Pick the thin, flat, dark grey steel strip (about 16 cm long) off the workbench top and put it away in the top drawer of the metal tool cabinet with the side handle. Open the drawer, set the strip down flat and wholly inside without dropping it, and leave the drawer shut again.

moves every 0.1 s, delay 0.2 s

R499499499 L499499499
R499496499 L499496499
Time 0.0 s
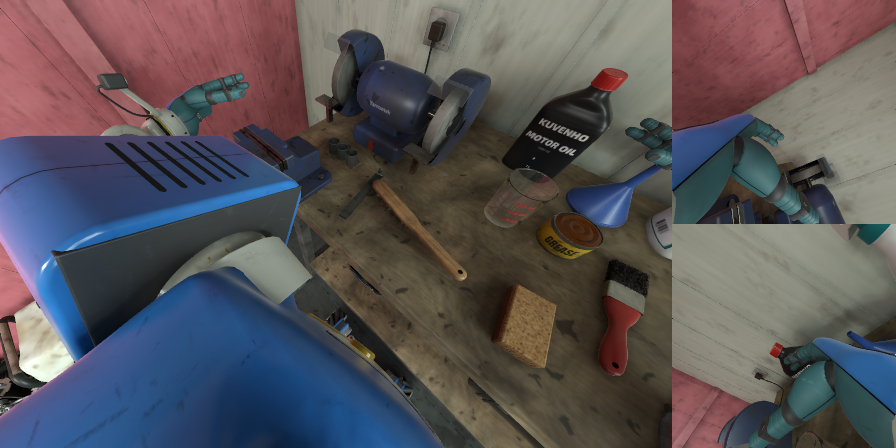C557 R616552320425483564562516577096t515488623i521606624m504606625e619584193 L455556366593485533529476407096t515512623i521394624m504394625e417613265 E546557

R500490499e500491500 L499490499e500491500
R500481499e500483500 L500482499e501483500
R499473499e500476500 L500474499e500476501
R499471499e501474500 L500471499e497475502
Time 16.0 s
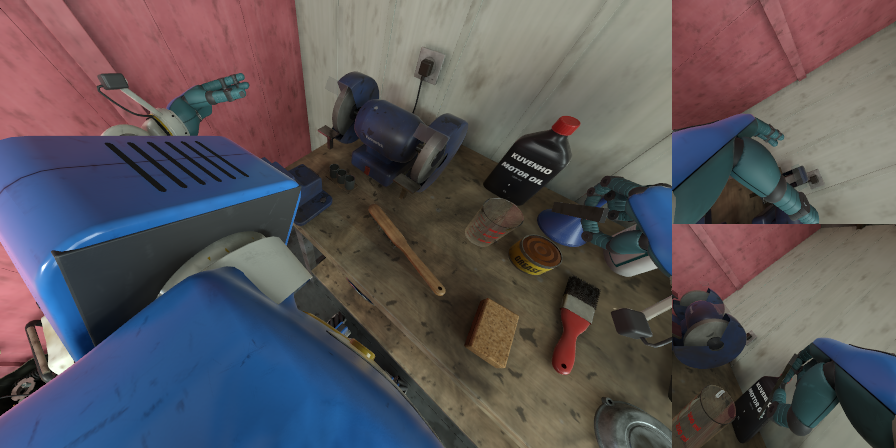C557 R603571302513572568501432573006t518531607i518560609m506545563e615586178 L455556367593485533529476407096t515512623i521394624m504394625e417613265 E546557

R534494490508510502500
R525495493506508501500
R514497496504505501500
hold
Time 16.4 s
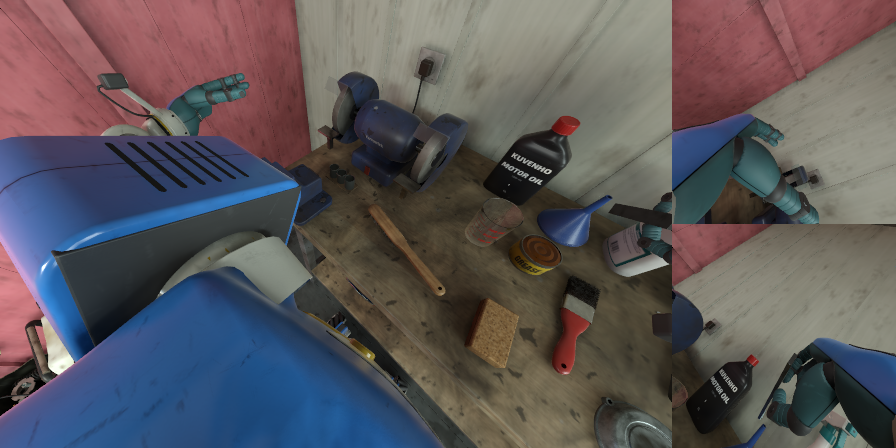C557 R621568298522564574516423562006t518531607i518560609m506545563e609592172 L455556367593485533529476407096t515512623i521394624m504394625e417613265 E546557

hold
hold
hold
hold
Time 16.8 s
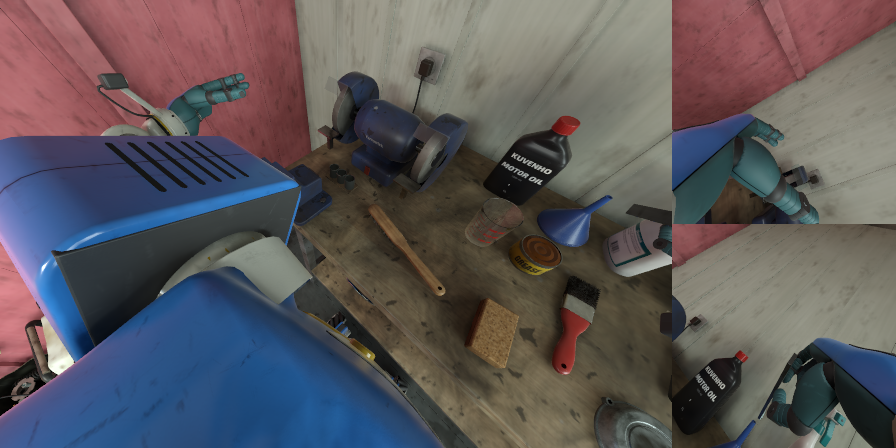C557 R625568297524562575519421558006t518531607i518560609m506545563e607595172 L455556367593485533529476407096t515512623i521394624m504394625e417613265 E546557

R498498500
hold
Rt499508496m500500499
R499498499
hold
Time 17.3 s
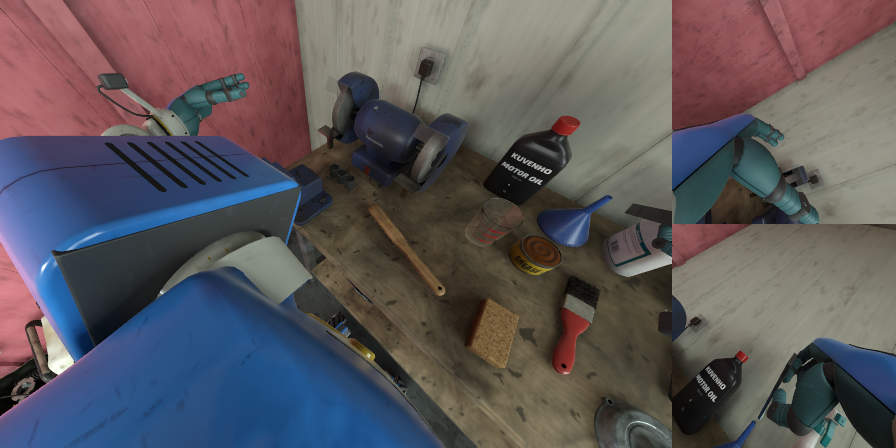C557 R625568297524562575519421558006t518531607i518560609m506545563e607595173 L455556367593485533529476407096t515512623i521394624m504394625e417613265 E546557

hold
B496500500
R499498499 B484500500
B467500500
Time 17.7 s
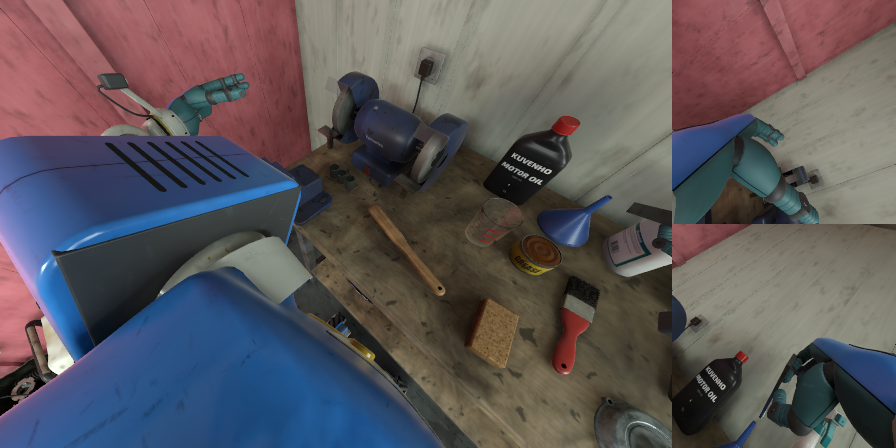C557 R625568297524562575519421559006t517531607i518560609m506545562e607595173 L455556367593485533529476407096t515512623i521394624m504394625e417613265 E546557

B453500500
B447500500
B447500500
B455500500
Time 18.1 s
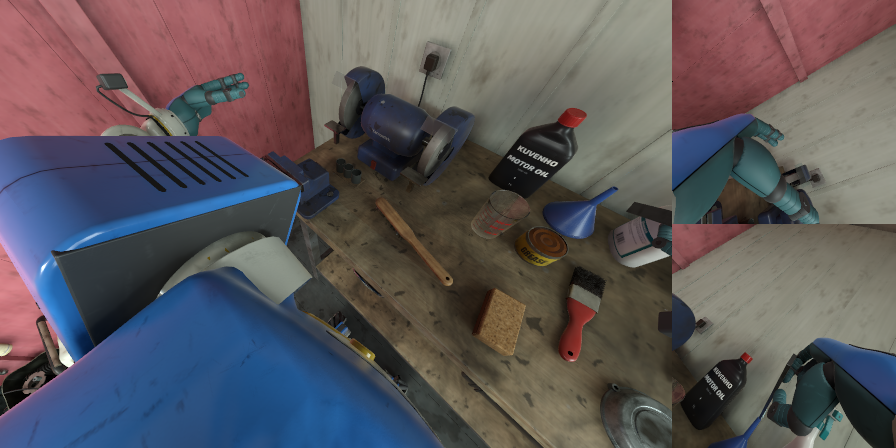C557 R624568297524562575519421559006t517531607i518560609m506545562e606595171 L454556366593486533529476407096t515512623i521394624m504394625e416613264 E546557

B470500500
B487500500
hold
hold
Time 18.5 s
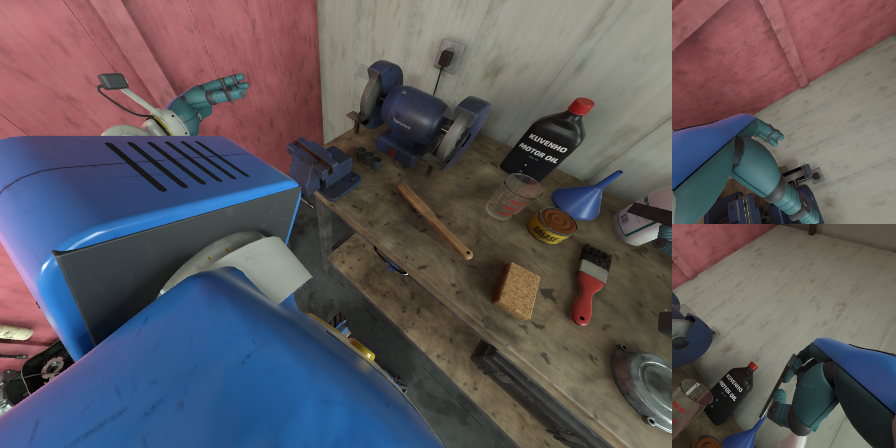C557 R625567298525561575519421558006t517531607i518560609m506545562e609595174 L455556367593485533529476407096t515512623i521394624m504394625e419613267 E546557

hold
hold
hold
hold
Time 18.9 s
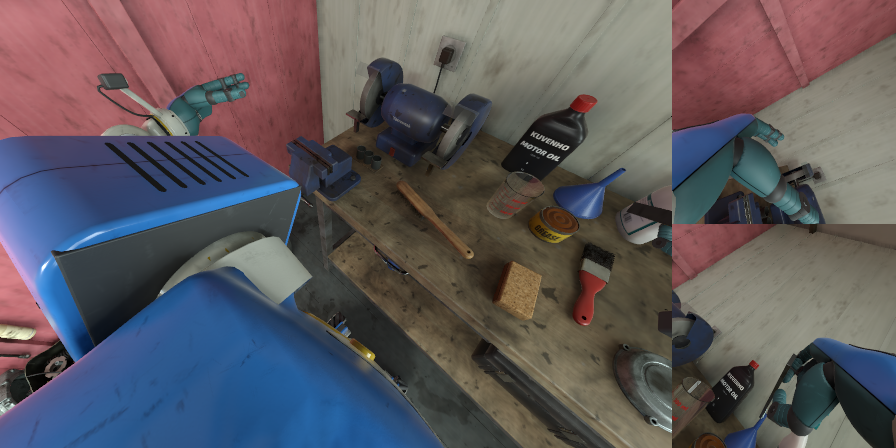C557 R625568297524562575519421559006t517531607i518560609m506545562e607595172 L455556366593485533529476407096t515512623i521394624m504394625e417613265 E546557

hold
hold
R498501501497501501500
R497504502494502503500
